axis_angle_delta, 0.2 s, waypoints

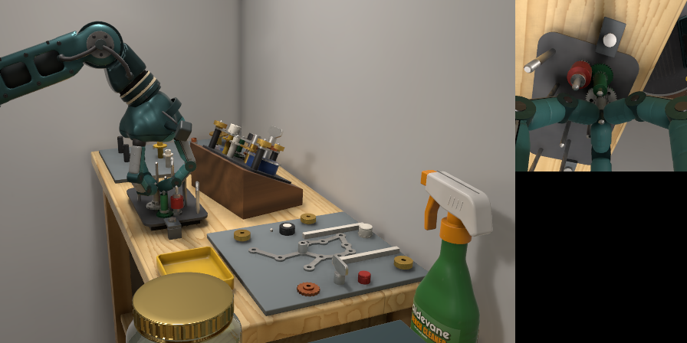R 286 -187 51, 0 0 -100, -62 78 0, 6, tips 0 -11 137, 10 6 137, -10 5 136. Base. Camera -384 -744 379, 83 46 -32, 49 -87 1

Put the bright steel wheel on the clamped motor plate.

position: 0.0 0.0 -0.1; gripper: 0.0; thumb: 0.0 0.2 -0.1; index: -0.2 -0.2 -0.1; middle: 0.2 -0.2 -0.1
base: 0.0 0.0 0.0
